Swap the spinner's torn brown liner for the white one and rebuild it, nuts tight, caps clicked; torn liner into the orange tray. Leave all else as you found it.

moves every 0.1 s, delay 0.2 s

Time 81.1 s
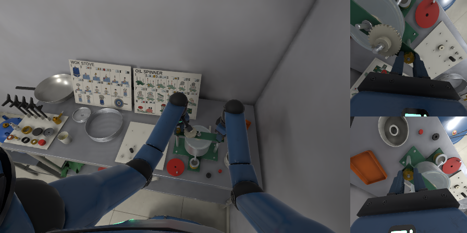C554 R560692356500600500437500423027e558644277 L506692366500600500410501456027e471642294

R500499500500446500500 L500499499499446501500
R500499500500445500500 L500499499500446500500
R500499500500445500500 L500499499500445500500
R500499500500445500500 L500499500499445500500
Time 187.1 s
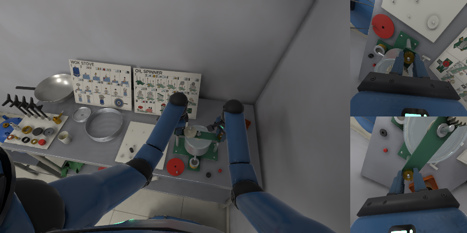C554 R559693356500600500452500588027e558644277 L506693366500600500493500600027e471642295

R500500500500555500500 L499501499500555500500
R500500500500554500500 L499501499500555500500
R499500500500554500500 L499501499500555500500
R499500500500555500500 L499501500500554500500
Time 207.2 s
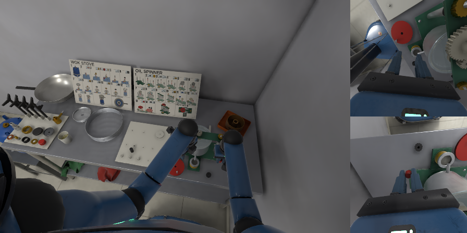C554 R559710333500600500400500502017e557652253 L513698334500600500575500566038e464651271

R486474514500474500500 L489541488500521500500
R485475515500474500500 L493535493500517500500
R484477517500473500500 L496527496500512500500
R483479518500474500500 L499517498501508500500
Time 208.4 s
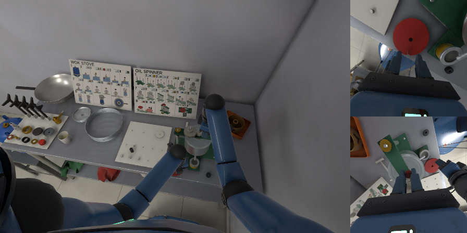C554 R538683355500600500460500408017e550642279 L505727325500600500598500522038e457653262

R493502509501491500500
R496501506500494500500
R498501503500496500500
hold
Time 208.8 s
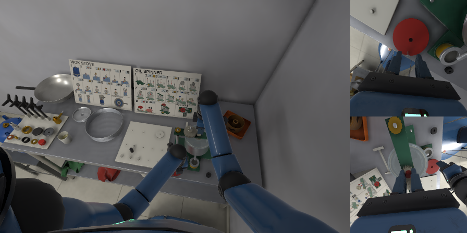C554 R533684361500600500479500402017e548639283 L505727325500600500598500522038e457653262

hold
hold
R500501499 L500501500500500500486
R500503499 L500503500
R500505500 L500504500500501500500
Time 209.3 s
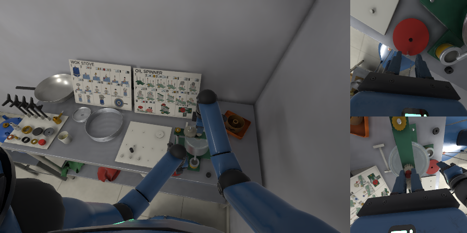C554 R533684361500600500483500402017e547639284 L505727325500600500598500522038e457653262

R500505500 L499504499
R500505499 L499504499
R500505499 L500505500
R500505500 L500504500
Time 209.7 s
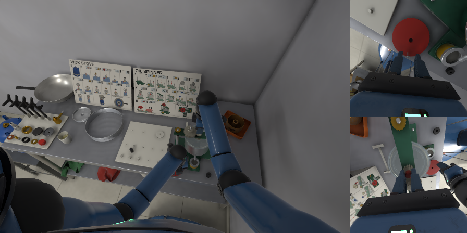C554 R533686361500600500483500402017e547639284 L504729325500600500598500521025e457653262

R500505500 L500504500
R500505500 L500505500
R500507500 L500505500
R500508500 L500505500
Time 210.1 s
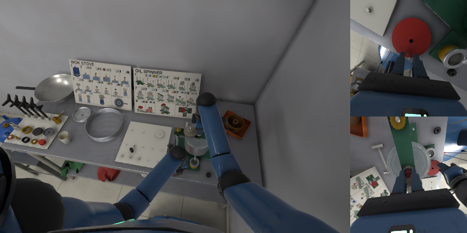C554 R533688362500600500483500402017e547639284 L504731325500600500598500521024e458653263

L500505501
L500505501
L500505501
L500504501
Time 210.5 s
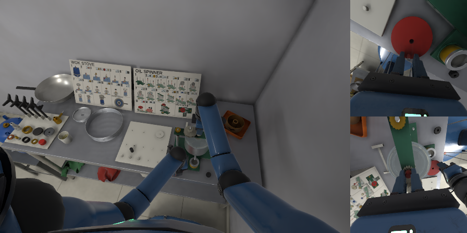C554 R533688362500600500483500402017e547639285 L504733325500600500598500521024e458653264

hold
hold
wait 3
L500500503
hold
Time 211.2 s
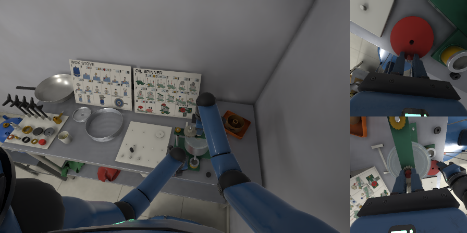C554 R533688362500600500483500402017e547639285 L504735325500600501598500521024e458653264

L501501502
hold
hold
R500505500
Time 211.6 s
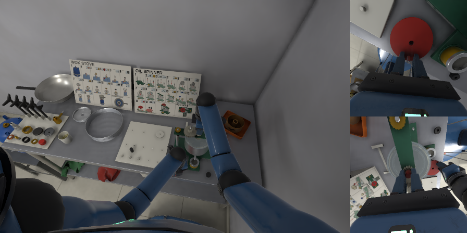C554 R533688362500600500483500402017e547639285 L505735325500600500598500521024e458653265

R500502500
R500500500
R500498500
hold
hold
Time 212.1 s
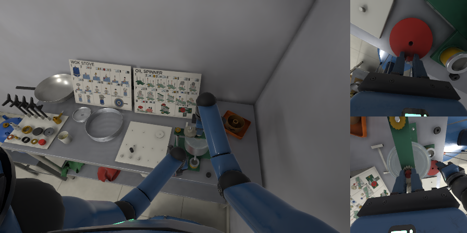C554 R532688361500600500483500402017e547639284 L505735325500600500598500521024e458653264

R500499499
hold
hold
hold
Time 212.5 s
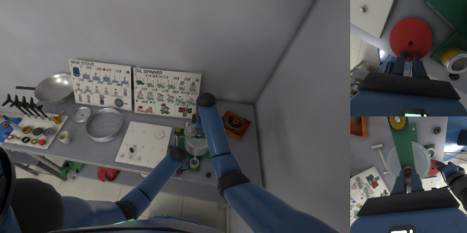C554 R532688361500600500483500402017e547639283 L505735325500600500598500521024e458653264

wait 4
R500499499500500500518 L500499500500500500477
hold
hold
R500500500
hold
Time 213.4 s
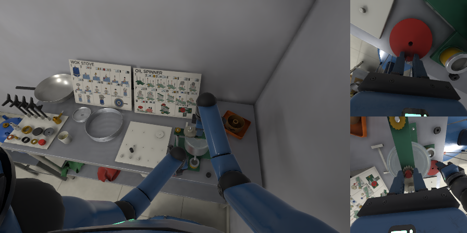C554 R532688361500600500483500402033e547639283 L505735325500600500598500521024e458653264

R500500500
R500498500 L500498500
R500489500 L500491499
R501481497 L498482500500499500500
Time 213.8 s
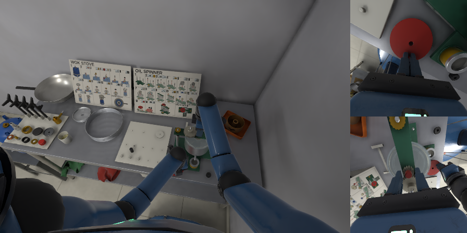C554 R532688361500600500483500402035e547639283 L505735325500600500598500521007e459653264

R505480488 L493475503500495500500
R509486477500501500500 L486469506500490500500
R512498467 L479464509500487500500
R514512462500501500500 L474460512500485500500
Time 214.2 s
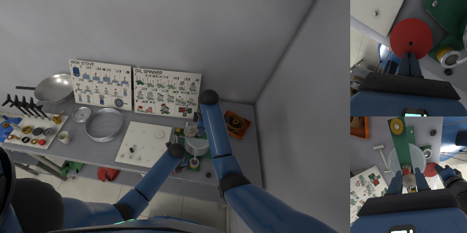C554 R534681357500600500482500402035e548640282 L502726326500600500597500526007e457653262

R515524461500502500500 L474458514500484501500
R514532463 L478458518499483501500
R512538466499501500500 L487458525499483501500
R511542470499501500500 L497459530500484501500
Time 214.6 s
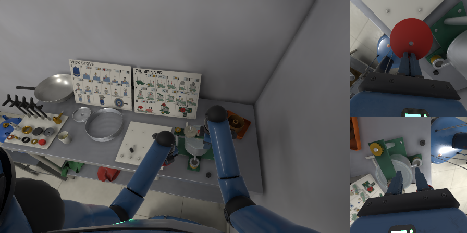C554 R540687341500600501480501402035e552648267 L491708332500600500588499548007e454654261

R510544475500501500500 L507462534500484501500
R509546478500502499500 L516466536500484500500
R507548481 L522470537500483500500
R506547485500501500500 L526472536501484500500
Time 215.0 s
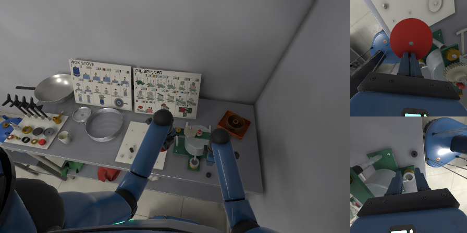C554 R545706328500600500478500402035e555653251 L492690345500600500573500569007e459652272

R504541489 L529474535501484500500
R502533493501501500500 L532476533500484500500
R501523497 L535477530500484500500
R501515499 L537480524501485500500
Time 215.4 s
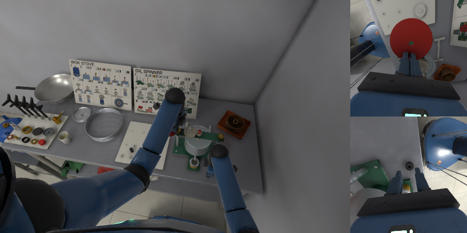C554 R547726322500600500477500403035e556654245 L504679361500600500553500585007e469644291

R501507499 L536488511501487500500
R500501499 L533496498501488500500
L529502487501489500500
L525505482500490499500
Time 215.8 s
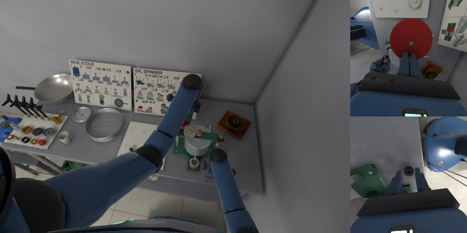C554 R547732322500600500476500403035e556653244 L520672369500600500533500594007e479634302

L518506484500493499500
L511504490500495500500
hold
L501500500
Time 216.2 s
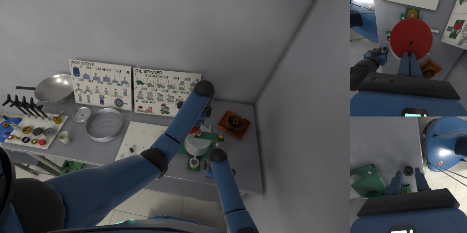C554 R547732322500600500476501403035e556654245 L530674363500600500520500598007e484634300

hold
hold
hold
hold
L500499498
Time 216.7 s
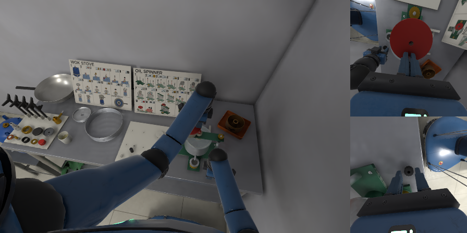C554 R547732322500600500476500403035e556653244 L530675362500600500518500598007e484634299

hold
hold
hold
R500501500 L499500499
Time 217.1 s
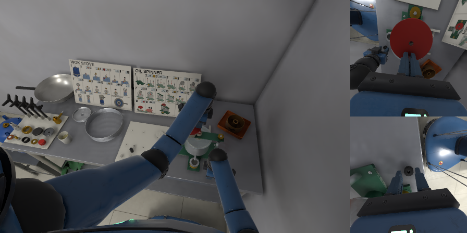C554 R547732322500600500476500403035e556653245 L530674362500600500518500598007e484634299

R500503500 L499502499
R500505500 L500504500
R499505500 L500505500
R499505500 L500504500
R500505500 L500504500
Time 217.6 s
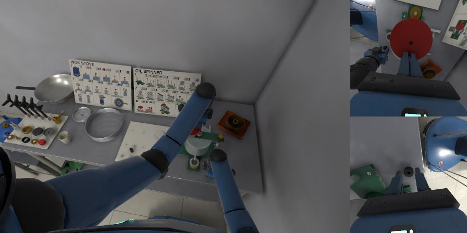C554 R547733322500600500476500403035e556653245 L530676362500600500519500598007e484634299

R500505500 L500504500
R500505500 L500505499
L500505499
L500504500
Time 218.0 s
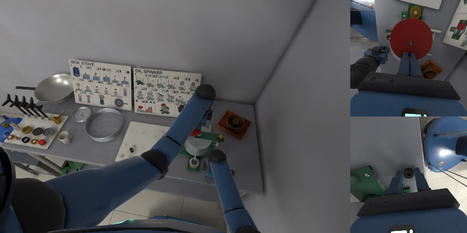C554 R547736322500600500476500403035e555653246 L530678362500600500519500598007e484635299

R500500499 L500504500
L500504500
L500504500
L500503500
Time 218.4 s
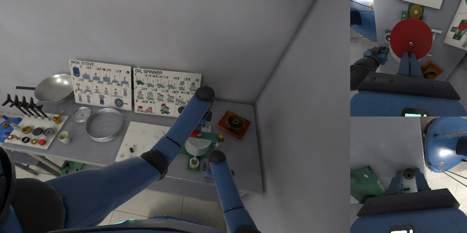C554 R547737322500600500476500403035e555653246 L530680362500600500519500598007e484635298

L500502500
hold
hold
hold
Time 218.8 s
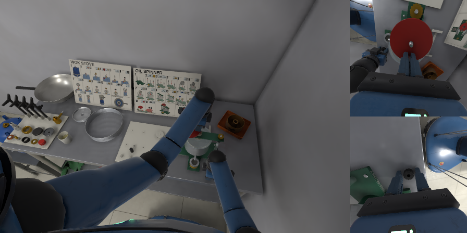C554 R547737322500600500476500403035e555653246 L530682362500600500518500598007e484635298

R500500500500500500465 L500500499500500500525
L500501499
hold
L500500500
hold
R500495500 L500493500
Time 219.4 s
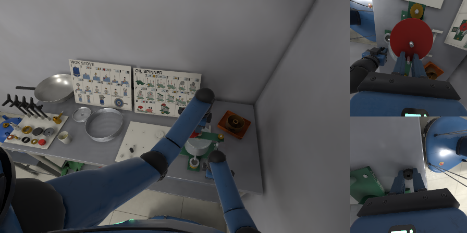C554 R547737322500600500476500403024e555653246 L530682362500600500518500598028e483635298

R500488500 L499484500
R497482500500498500500 L497477501500498500500
R493479500500493500500 L493475502500494500500
R486475499499486500500 L483480506500489500500
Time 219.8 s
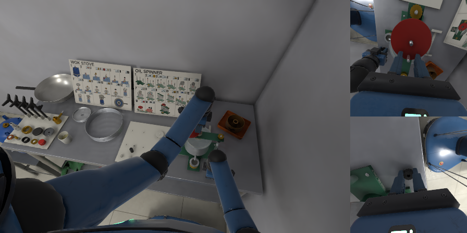C554 R547734322500600501476501403024e556653245 L530679362500600500519500598032e484635298

R477469499499480500500 L470489510500485500500
R471465500500477500500 L459501510500482500500
R468464501500476500500 L451512506500480500500
R468463504499475500500 L448520502499478500500
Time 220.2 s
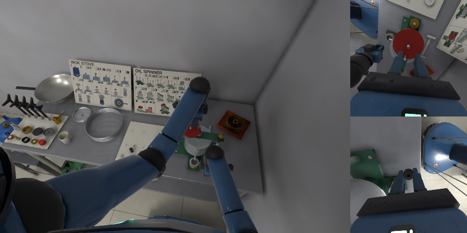C554 R540723322500600500496500400024e555654244 L522670365500600500503500600032e480635300

R469462509499474500500 L448524499500477500500
R472462515500474501500 L449526497500477501500
R475462521500475501500 L450527496500478501500
R478463525499475500500 L451528496500478500500
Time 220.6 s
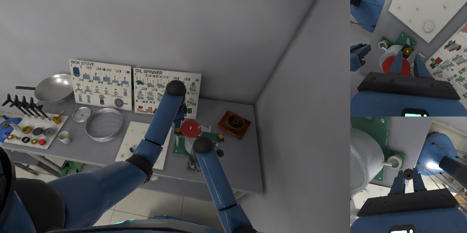C554 R527706324501600500534500406024e552653248 L500678366501600500470500595032e469642296

R480464528499475500500 L451529495500477500500
R483465531500475500500 L451530494500477501500
R485466532500474500500 L451530493500477501500
R489470533500476500500 L452531492500477500500
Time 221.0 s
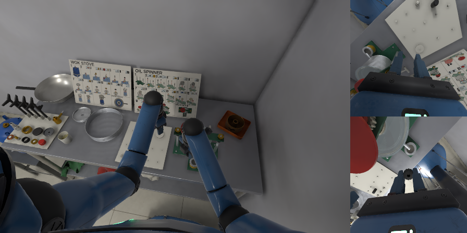C554 R517689334500600500568500426024e546649262 L478691364501600500438501579032e459647288

R494474534501478500500 L454532491500477500500
R503482532501480500500 L457532491500478501500
R512492528500483500500 L460533489500479501500
R516500523500485500500 L467532490501481501500
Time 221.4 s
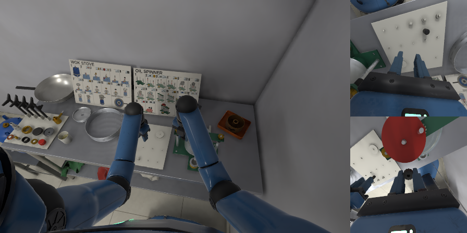C554 R512676349500600500590500457024e540641278 L456705361501600499415501552032e452650282

R518504519501486500500 L475529492501484501500
R515504514501489500500 L484522495500489501500
R511503510500492500500 L492515497500493500500
R506501506500496500500 L497509499501496500500
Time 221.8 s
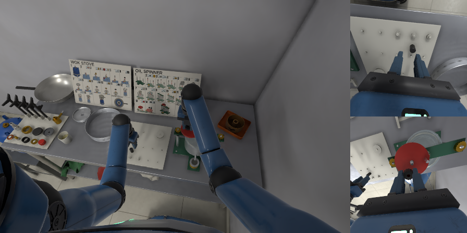C554 R518675360500600500598500480024e541636286 L441719357500600500403500525032e448651278

R502500502
hold
hold
hold
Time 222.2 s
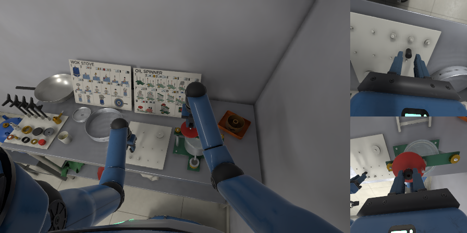C554 R521676363500600500599500488024e542635288 L439724356500600500402500518032e448651278

R500501500 L500501500
R500503500500499500500 L500503501
R500504500 L500504501
R500505499 L500505501
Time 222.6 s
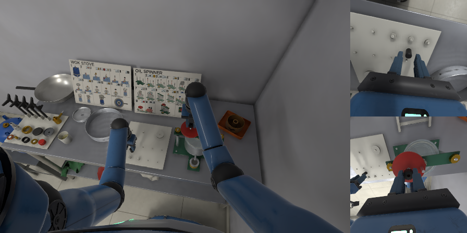C554 R521676363500600500599500487024e542635288 L439724356500600500402500518032e448651278

R500505499 L500505500
R500504500 L500505500
R500504500 L500505500
R500504500 L500505500
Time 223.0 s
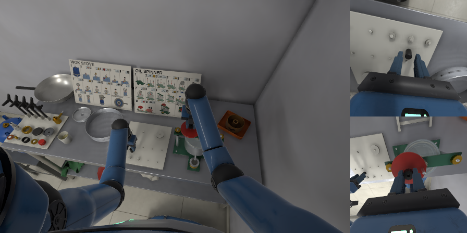C554 R521678363500600500599500488024e542636288 L439727357500600500402500518032e448650279

R500503500 L500505500
L500505499
R500500500 L500505499
L500505500
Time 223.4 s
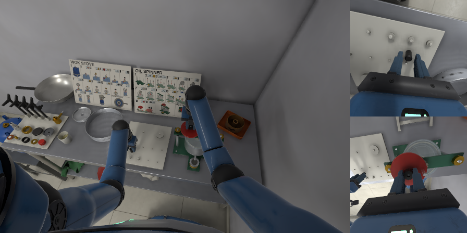C554 R521680363500600500599500488024e542636288 L439729357500600500402500518032e447650280

L500505501
L500505500
L500503500
hold
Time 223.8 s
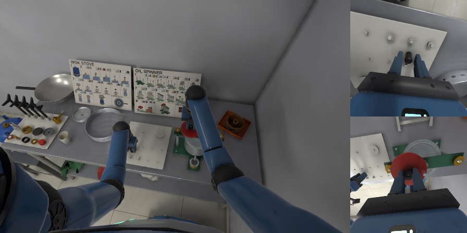C554 R521680363500600500599500488024e542636287 L439731357500600500402500518032e448650280

hold
R500500500500524500500
R500500500500547500500
R500500500500554500500
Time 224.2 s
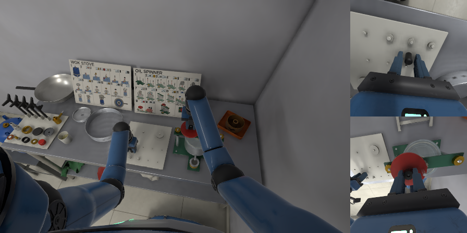C554 R521680363500600500599500488024e542636288 L439732357500600500402500518032e447650281

R500500500500555500500
R500500500500555500500
R500500500500554500500
R500500500500554500500
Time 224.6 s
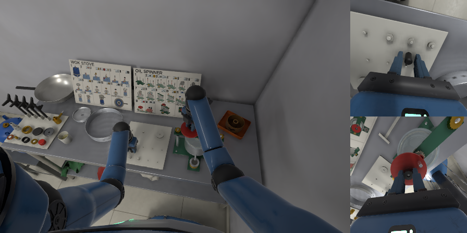C554 R521680363500600500562500422024e542636287 L439732357500600500402500518032e448650281

R500500500500555500500
R500500500500555500500
R500500499500555500500
R500500499500555500500
